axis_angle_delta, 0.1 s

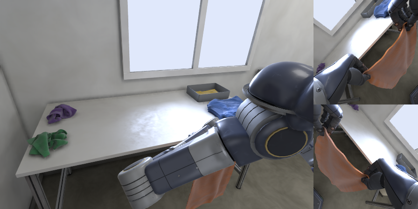R 371 -101 954, 0 0 -100, 95 30 0, 0, tips 18 43 123, 22 54 126, 3 48 125, -13 47 121, -28 49 109. L 370 108 954, 1 1 -100, -96 29 -1, 0, tips 16 -40 124, 22 -51 126, 4 -49 126, -13 -47 122, -28 -49 110. Base. Camera -96 526 1491, 82 -35 -46, -38 -93 4

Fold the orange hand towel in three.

right position: 0.1 0.0 0.0; rotation: 0.01 0.74 -0.67 0.1; thumb: 0.4 3.8 -2.4; index: -0.4 -2.7 -1.4; middle: 0.3 -1.2 -0.7; ring: 0.0 0.0 0.0
left position: 0.1 0.0 0.0; rotation: -0.08 0.75 -0.65 0.1; thumb: 0.6 -4.3 -2.6; index: -0.4 2.6 -1.5; middle: 0.1 1.5 -0.9; ring: 0.0 0.0 0.0; little: 0.0 0.0 0.0
base: 2.3 0.0 0.0
